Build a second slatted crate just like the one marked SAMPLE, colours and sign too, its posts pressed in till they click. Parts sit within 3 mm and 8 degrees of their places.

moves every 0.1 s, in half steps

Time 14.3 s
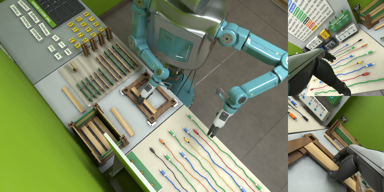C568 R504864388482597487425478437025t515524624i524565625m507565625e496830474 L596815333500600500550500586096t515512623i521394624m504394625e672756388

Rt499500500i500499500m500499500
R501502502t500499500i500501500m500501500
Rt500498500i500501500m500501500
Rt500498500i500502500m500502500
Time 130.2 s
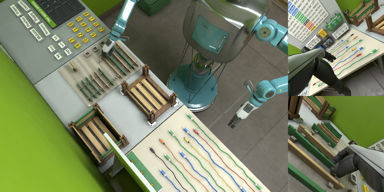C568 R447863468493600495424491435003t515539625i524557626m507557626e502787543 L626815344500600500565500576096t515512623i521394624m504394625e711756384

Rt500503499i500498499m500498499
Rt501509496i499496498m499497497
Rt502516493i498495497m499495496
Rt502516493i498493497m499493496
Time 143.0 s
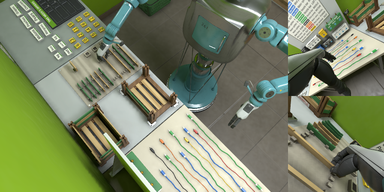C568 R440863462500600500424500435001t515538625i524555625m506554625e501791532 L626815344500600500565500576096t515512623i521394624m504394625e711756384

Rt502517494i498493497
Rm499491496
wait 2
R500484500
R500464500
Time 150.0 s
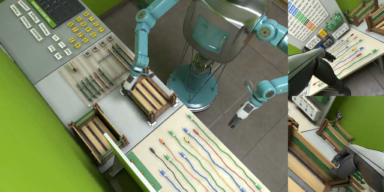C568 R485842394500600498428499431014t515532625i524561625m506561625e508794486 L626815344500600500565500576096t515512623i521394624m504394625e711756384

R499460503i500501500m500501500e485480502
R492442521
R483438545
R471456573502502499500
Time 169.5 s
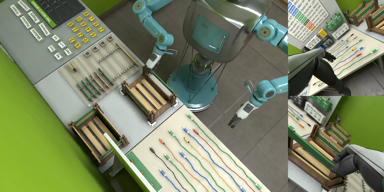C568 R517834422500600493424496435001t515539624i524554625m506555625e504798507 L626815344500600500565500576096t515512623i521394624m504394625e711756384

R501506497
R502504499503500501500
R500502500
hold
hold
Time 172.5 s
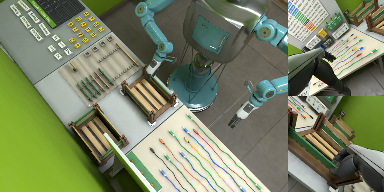C568 R517851422498600495424495435013t515533624i523562626m507561625e507804508 L626815344500600500565500576096t515512623i521394624m504394625e711756384

hold
R500480500
R498458501t500499500m500501500
R492430507
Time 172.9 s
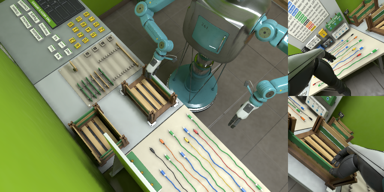C568 R517845422498600495424495435014t515532624i523562626m507561625e506802508 L626815344500600500565500576096t515512623i521394624m504394625e711756384

R485414518
R468420540e468454533
R450440560502500499500
R437470575
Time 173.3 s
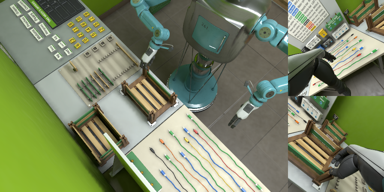C568 R509830432498600495424496435015t515532624i523562626m507562625e500794515 L626815344500600500565500576096t515512623i521394624m504394625e711756384

R433494582504500500500
R432512585
R433522582502502499500
R433532582
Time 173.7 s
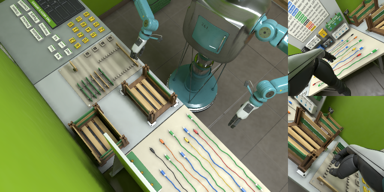C568 R494833450499600497424497435015t515532624i523562626m507562625e499784537 L626815344500600500565500576096t515512623i521394624m504394625e711756384

R434536581502500499500
R435540578
R437544577502500499500
R437550577
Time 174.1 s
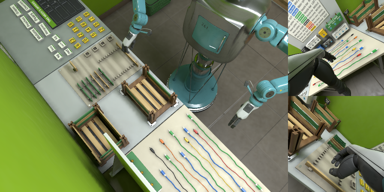C568 R481842466499600498424498435015t515532624i523562626m507562625e502773552 L626815344500600500565500576096t515512623i521394624m504394625e711756384

R438552576502500499500
R441556573
R445558568502500499500
R458550551
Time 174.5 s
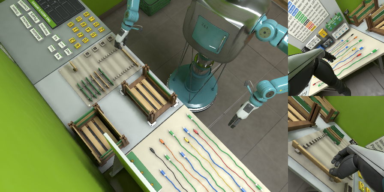C568 R468853481500600500424500435015t515532624i523562626m507562625e504768558 L626815344500600500565500576096t515512623i521394624m504394625e711756384

R475536532
R489520513
R498508504
R500502500
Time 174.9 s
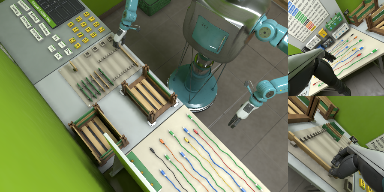C568 R466857484500600499424500435015t515532624i523562626m507562625e504769558 L626815344500600500565500576096t515512623i521394624m504394625e711756384

hold
hold
R499512498
R499522498503502501500
R500528500
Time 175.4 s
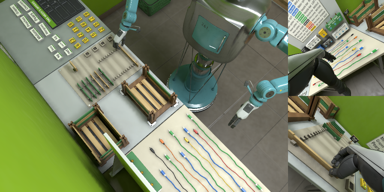C568 R466860484500600500424500435015t515532624i523562626m507562625e504770557 L626815344500600500565500576096t515512623i521394624m504394625e711756384

R500526500500500500500
R500516500
hold
hold
Rt500503500i500497500m500498500
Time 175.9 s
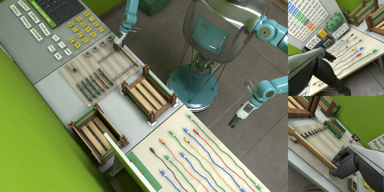C568 R466863484500600500424500435015t515532624i523562626m507562625e504773556 L626815344500600500565500576096t515512623i521394624m504394625e711756384

Rt500505500i500495500m500496500
Ri500494500
Rt500505500i500494500m500496500
Rt500504500i500494500m500496500
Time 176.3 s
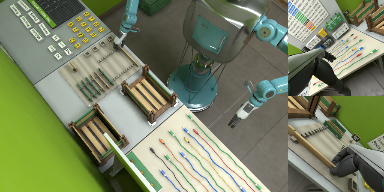C568 R466863484500600500424500435005t515537624i524556626m507558625e504773556 L626815344500600500565500576096t515512623i521394624m504394625e711756384

Rt500501500i500497499m500496500
Rt500499500i500499499m500495500
Rt500503499i500497499m499500500
Rt501510497i499494499m500499499
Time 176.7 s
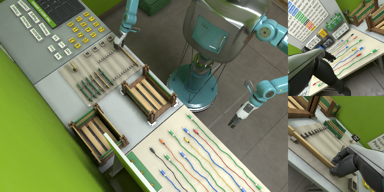C568 R466863484500600500424500435004t515535625i524554626m506554626e504773556 L626815344500600500565500576096t515512623i521394624m504394625e711756384

Rt501516495i498492498m500497498
Rt502518493i497490496m500493496
Rt501517494
Ri498489496
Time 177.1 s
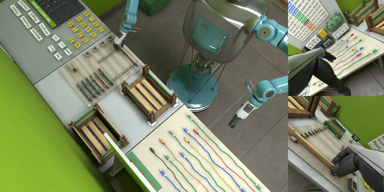C568 R466863484500600500424500436001t515538624i524554626m507555625e504773556 L626815344500600500565500576096t515512623i521394624m504394625e711756384

hold
hold
R500484500
R500464500
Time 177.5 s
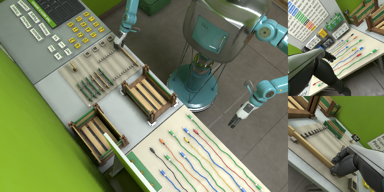C568 R466862484500600500423500436001t515538624i525554626m507554625e504772556 L626815344500600500565500576096t515512623i521394624m504394625e711756384

R500436500
R502416499
R506402494
R511398487
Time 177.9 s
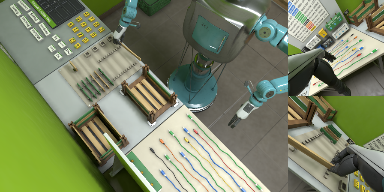C568 R467845483500600500424500436001t515538624i525552626m507555625e505762560 L626815344500600500565500576096t515512623i521394624m504394625e711756384

R524402470
R537414452t503517494i496491496
R553436436499500498500
R562456424
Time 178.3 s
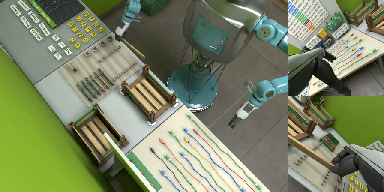C568 R474827474500600500424500436001t515538624i524553626m507555625e505759560 L626815344500600500565500576096t515512623i521394624m504394625e711756384

R565472417499500498500e472558449
R566482416e470564434
R568488415497498499500
R570496414
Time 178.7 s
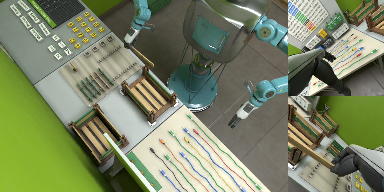C568 R488823457501600499424500435001t515538624i524553626m507555625e499773547 L626816344500600500565500576096t515512623i521394624m504394625e711756384

R570498414498500497500
R570502414
R568504415497500499500
R568506415
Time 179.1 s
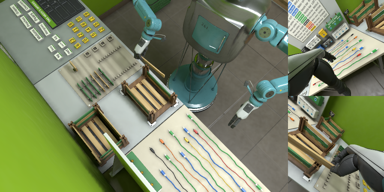C568 R503823438502600498424500435001t515538624i524553626m507555625e497787524 L626815344500600500565500576096t515512623i521394624m504394625e711756384

R568510415
R564516420499500498500e520530402
R546526445
R525528471
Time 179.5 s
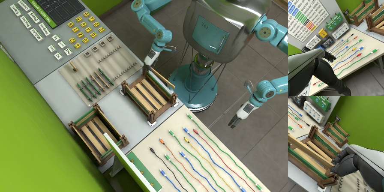C568 R516826422503600497424500435001t515538624i524553626m507555625e501794505 L626815344500600500565500576096t515512623i521394624m504394625e711756384

R510520489t504517494
R502508496
R502502499
hold
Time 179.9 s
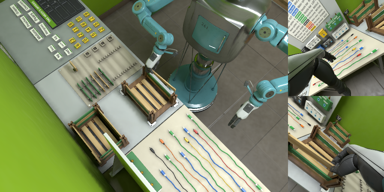C568 R517829421503600497424500435001t515538624i524553626m507555625e503796503 L626815344500600500565500576096t515512623i521394624m504394625e711756384

hold
hold
R501506502493508500500
R504512502488518500500
R502516503491514501500
